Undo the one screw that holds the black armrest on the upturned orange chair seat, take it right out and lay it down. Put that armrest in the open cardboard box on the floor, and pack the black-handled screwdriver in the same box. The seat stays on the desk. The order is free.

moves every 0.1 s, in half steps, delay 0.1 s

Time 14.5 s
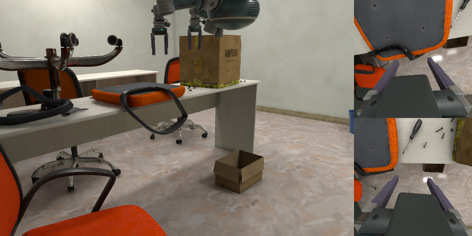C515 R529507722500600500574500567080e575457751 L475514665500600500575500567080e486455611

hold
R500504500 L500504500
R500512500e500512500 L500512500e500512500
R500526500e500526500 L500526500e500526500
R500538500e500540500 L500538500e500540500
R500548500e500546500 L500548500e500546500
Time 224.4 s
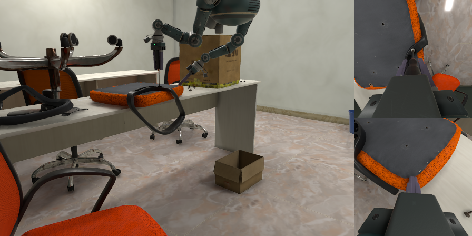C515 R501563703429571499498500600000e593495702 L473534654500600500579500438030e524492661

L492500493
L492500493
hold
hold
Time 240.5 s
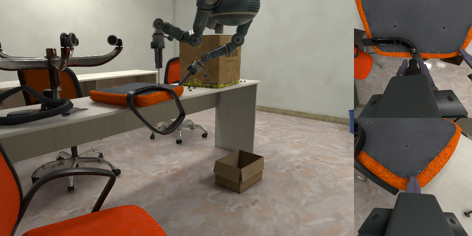C515 R501563703429571499498500600000e593495702 L473532654500600500561500579030e524490664

L496498496500630500500e497498499
L495498498500630500500e497500499
L495498498498630501500e497500499
L496498500498626501500e499500498
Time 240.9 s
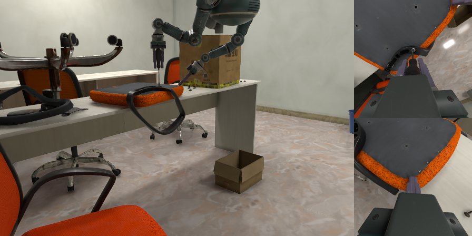C515 R501563703429571499498500600000e593494702 L473532654500600500600500503030e524490664

L498502501498602501500e501502497
L499504503500574500500
L501504502500538500500
L499504498500516500500
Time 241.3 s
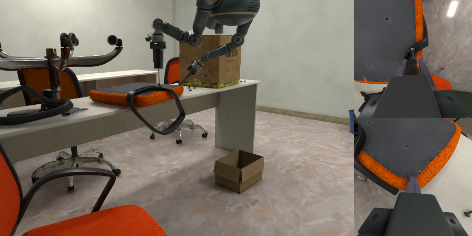C515 R501563703429571499498500600000e593495702 L473533654499600500582500443030e524491663

L496502496
L492500493
L492500493
L491500491
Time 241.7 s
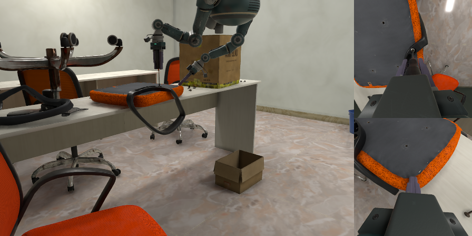C515 R501563703429571499498500600000e593495702 L472533654500600500580500440030e523491662

hold
hold
hold
L496500497495486503500e507494514
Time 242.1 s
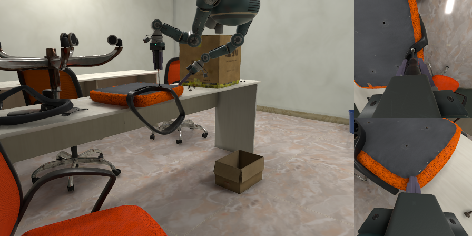C515 R501563703429571499498500600000e593495702 L472533653501600502580500440030e523491662

L499500498495466503500
L500500500496428502500
L501498497499396503500
L501498497499378503500
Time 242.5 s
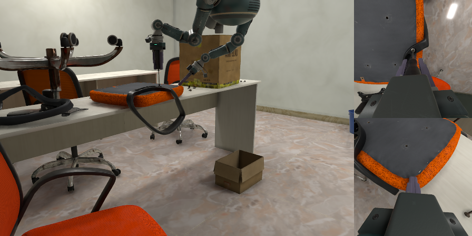C515 R501563703429571499498500600000e593494702 L473534654500600500595500469030e524489667

L499498498499374503500
L497498499500374500500e498488519
L497498499500374500500e502500504
L497498499499374503500e505506493
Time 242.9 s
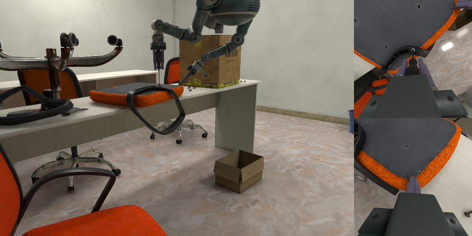C515 R501563703429571499498500600000e593494702 L473534654501600500586500551030e524486672

L498498501499372503500e507504496
L496498500499372503500e504504496
L494498501499374503500e504502498
L494498501499374503500e504504498
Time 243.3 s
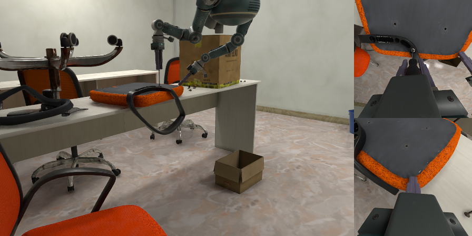C515 R501563703429571499498500600000e592494702 L474534654501600500516500599030e524486671

L493498499497374504500e504502500
L493498499497372504500e504500503
L492498497497372504500e502498504
L492498497497374504500e502498504
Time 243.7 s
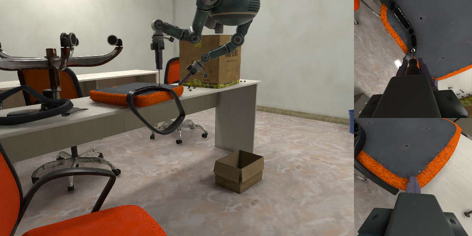C515 R501563703429571499498500600000e593494702 L474534655501600500436500576030e524486671

L491498495497374504500e502498504
L491498495497372504500e501496506
L491498495497372504500e501496506
L492498493496372502500e501496506
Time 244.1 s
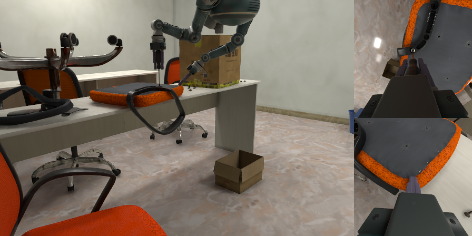C515 R501563703429571499498500600000e593494702 L473533655501600501400501500030e523485672

L492498493496374502500e500494509
L494498492496372502500e499496507
L495498494496386502500e501496506
L496492493496448502500
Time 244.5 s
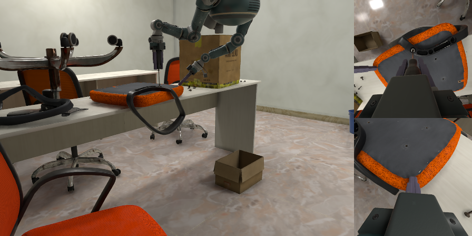C515 R501563703429571499498500600000e593495702 L472533655500600501434501424030e523484674

L497486495496522502500
L499488498498584501500
L498494501500614500500
L501498502499626498500
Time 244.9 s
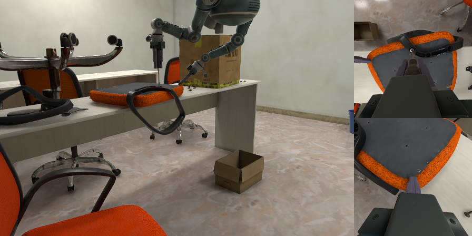C515 R501563703429571499498500600000e593494702 L472532655499600500421499439030e523487670

L500498500499628498500
L502500499500630500500e505516473
L502500499500630500500e504506489
L502500499500630500500e503500501
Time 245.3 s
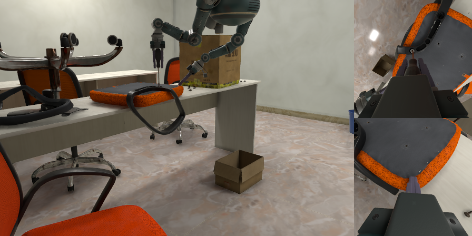C515 R501563703429571499498500600000e593494702 L473532655499600500403500523030e524490665

L499498498500628500500e501500502
L498498496500630500500e499500503
L498498496498630501500e499500503
L500498496497630499500e500500500
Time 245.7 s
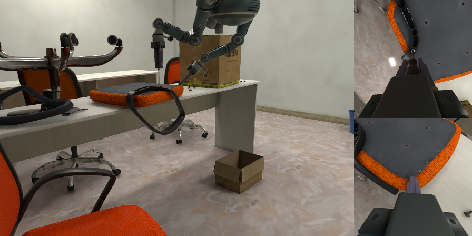C515 R501563703429571499498500600000e593495702 L473532655499600500455500590030e524490665

L500498496497630499500e500498500
L497498495500630500500e497498499
L496498496500630500500e498500501
L496498496500630500500e497500499
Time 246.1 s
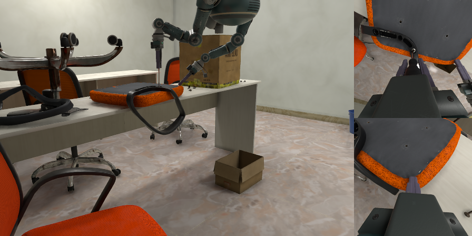C515 R501563703429571499498500600000e593494702 L473532654500600500541500591030e524490665

L496498497498628501500e497500499
L496498497500630500500e497500499
L495498498498632501500e497500499
L495498498498630501500e497500499
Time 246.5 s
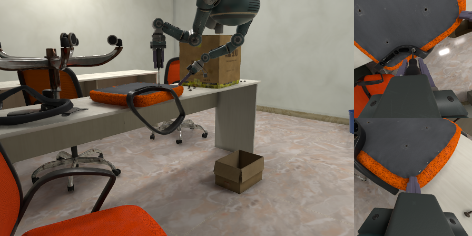C515 R501563703429571499498500600000e593495702 L473532654500600500597500526030e524490665

L495500498498624501500e499500498
L497502499500602500500e500502496
L499504503500574500500
L499504503500540500500
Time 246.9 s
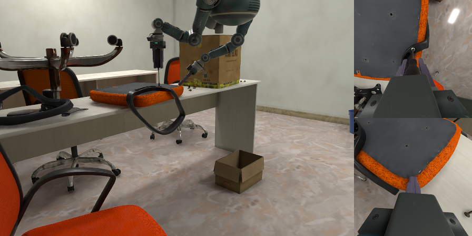C515 R501563703429571499498500600000e593494702 L472532654500600500587500451030e524491664

L498504501
L496502496
L494500492
L493500490
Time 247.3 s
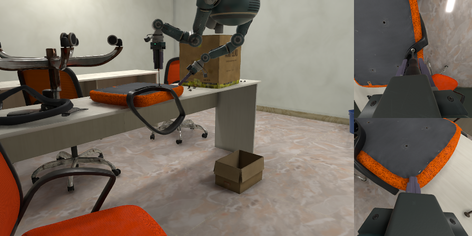C515 R501563703429571499498500600000e593494702 L472533654500600500581500441030e524491662

L494500492
L494500492
hold
hold
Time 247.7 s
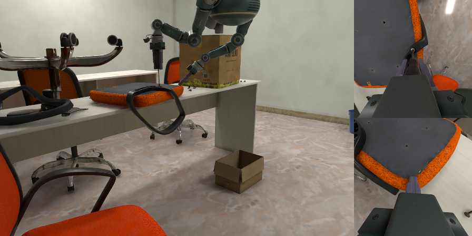C515 R501563703429571499498500600000e593494702 L472533653501600502581500441030e523491662

hold
L496498497495486503500e505494515
L499500498495466503500
L499500498496430502500
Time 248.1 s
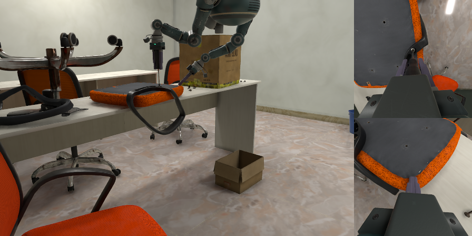C515 R501563703429571499498500600000e593494702 L472533654501600501584500446030e524490664

L500498496498398501500
L501498497498378501500
L502498499498374501500
L500498500499372503500e503488519
